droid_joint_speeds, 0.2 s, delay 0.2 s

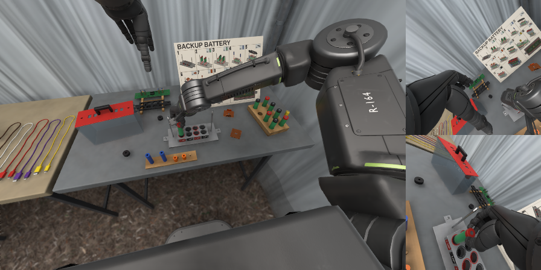R joints 109 25 -116 112 63 -49 71, 498 4 101, -2 0 -100, 87 50 -1, 13, tips 12 27 104, 20 53 105, 4 53 105, -8 36 47, -18 35 43. L joints 151 23 -117 104 108 -69 72, 472 41 367, 0 0 -100, -100 0 0, 81, tips 13 10 103, 18 -89 104, 3 -90 105, -11 -90 102, -24 -88 86. Torso joints 625. Base. Camera 127 -14 508, 59 -12 -80, -19 -98 0

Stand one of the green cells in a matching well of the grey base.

[-0.09, -0.01, -0.03, -0.01, -0.13, 0.01, 0.06, 1.00, 0.000, 0.000, 0.000, 0.000, 0.000, 0.000, 0.000, 0.000, 0.000, 0.000, 0.000, 0.000, 0.000, 0.000, 0.000, 0.00, 0.00, 0.00, 0.00, 0.00, 0.00, 0.00, 0.00, 0.000, 0.000, 0.000, 0.000, 0.000, 0.000, 0.000, 0.000, 0.000, 0.000, 0.000, 0.000, 0.000, 0.000, 0.000, 0.000, 0.000, 0.000, 0.00]
